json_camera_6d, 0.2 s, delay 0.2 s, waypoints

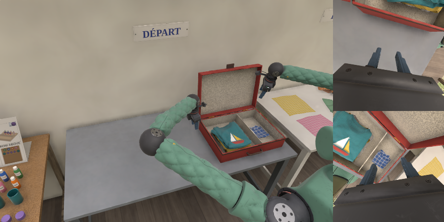R 643 -124 1543, -10 61 79, 32 -73 61, 68. L 189 94 1513, 15 74 66, 31 59 -74, 41. Base. Camera 1192, 1 -78 -62
{"right": {"position": [0.643, -0.124, 1.543], "rotation": [-0.943, -0.310, 0.122, 0.318, -0.729, 0.605], "gripper": 0.068}, "left": {"position": [0.189, 0.094, 1.513], "rotation": [0.938, -0.317, 0.142, 0.313, 0.593, -0.742], "gripper": 0.041}, "base": [0.000, 0.000, 0.000]}

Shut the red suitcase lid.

{"right": {"position": [0.604, -0.192, 1.515], "rotation": [-0.825, -0.510, 0.243, 0.552, -0.639, 0.536], "gripper": 0.074}, "left": {"position": [0.189, 0.094, 1.513], "rotation": [0.937, -0.319, 0.141, 0.313, 0.595, -0.740], "gripper": 0.041}, "base": [0.000, 0.000, 0.000]}
